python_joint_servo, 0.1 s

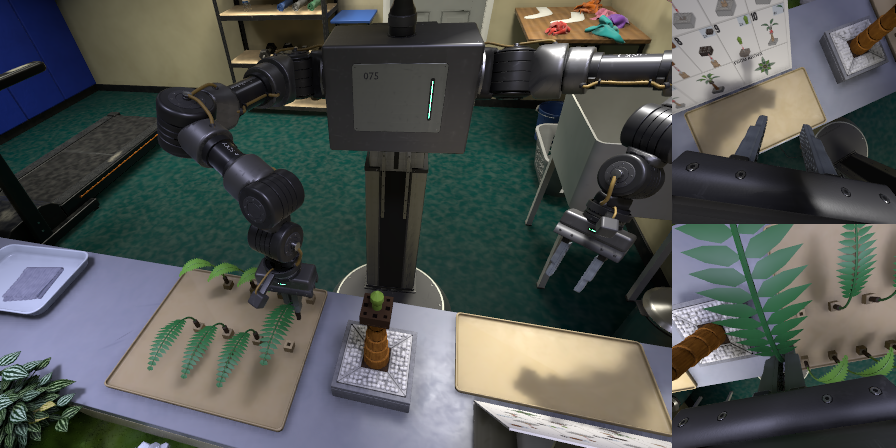R joints 99 21 -112 89 -72 11 161, 556 -184 205, -4 1 -100, -6 -100 -1, 4. L joints 117 67 -122 126 -55 -3 -72, 473 345 272, 32 -27 -91, -64 -77 0, 43. Torso joints 777. Base. Camera 993 24 845, -73 -17 -66, -17 98 -7
right.servo_j([1.726, 0.366, -1.948, 1.552, -1.258, 0.188, 2.816])
right.gripper.move(0.004)
left.servo_j([2.038, 1.167, -2.122, 2.206, -0.954, -0.056, -1.263])
left.gripper.move(0.043)
torso.move(0.777)
base.move(0.000, 0.000, 0.000)

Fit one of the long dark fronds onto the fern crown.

right.servo_j([1.846, 0.283, -1.980, 1.554, -1.254, 0.306, 2.743])
right.gripper.move(0.000)
left.servo_j([2.038, 1.168, -2.122, 2.205, -0.953, -0.056, -1.265])
base.move(0.000, 0.000, -0.001)
